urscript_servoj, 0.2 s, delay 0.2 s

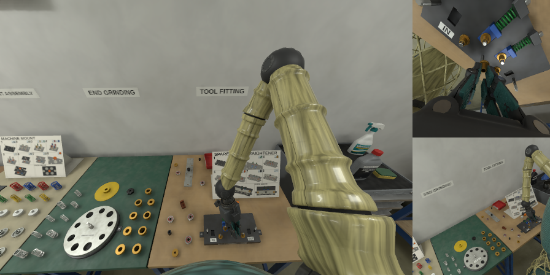R joints 123 18 12 138 -69 -30 53, 354 -233 966, -41 -11 -91, 26 -97 0, 12. Torso joints 833. Base. Head -17 36. Camera 134 -26 1698, 78 -24 -58, -29 -96 0
servoj([2.1498, 0.3201, 0.2032, 2.4047, -1.2078, -0.5251, 0.9251])
rq_move(228)
set_torso([0.833])
set_base([0.000, 0.000, 0.0000])
set_head([-0.2988, 0.6207])

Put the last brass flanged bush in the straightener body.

servoj([2.1425, 0.3216, 0.2061, 2.4016, -1.2191, -0.5258, 0.9347])
rq_move(255)
set_base([0.000, 0.000, 0.0001])
set_head([-0.2963, 0.6205])
